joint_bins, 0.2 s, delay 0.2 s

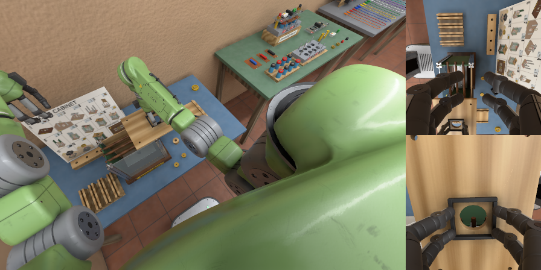R joints -13 7 71 29 129 135 -39, 567 -87 1061, 0 -1 -100, -100 -2 0, 52, tips 18 -33 146, 18 35 146, -18 35 146, -18 -36 146. L joints 3 45 64 7 112 157 -71, 640 229 1249, 0 0 -100, 100 -1 0, 28, tips 19 22 146, 18 -22 147, -18 -22 147, -18 22 147. Torso joints 843. Base. Camera 90 -35 1671, 39 -27 -88, -56 -83 0

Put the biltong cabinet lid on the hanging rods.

118 135 120 128 129 127 138 75 128 128 128 128 128 128 128 128 128 128 128 128 128 128 128 128 128 128 128 56 128 128 128 128 128 128 128 128 128 128 128 128 128 128 128 128
